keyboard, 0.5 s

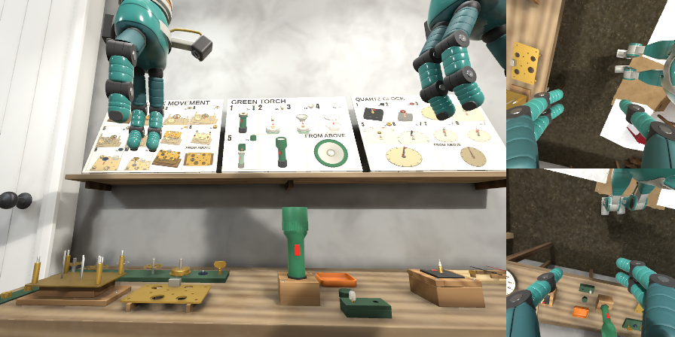R 236 -104 210, 0 100 0, -97 0 -24, 77, tips 0 -50 146, 12 45 147, -12 45 147. L -135 -94 244, 0 100 0, 24 0 -97, 81, tips 0 51 146, 12 -48 147, -12 -48 147. Base. Head -14 -10. Camera 192, 0 -18 98, 100 0 0

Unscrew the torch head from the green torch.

R> x18 thumb 0 12 -1 index 0 -9 -1 middle 0 -9 -1 L> f22 w4 e48 x14 thumb 0 -4 -1 index 0 2 1 middle 0 2 1
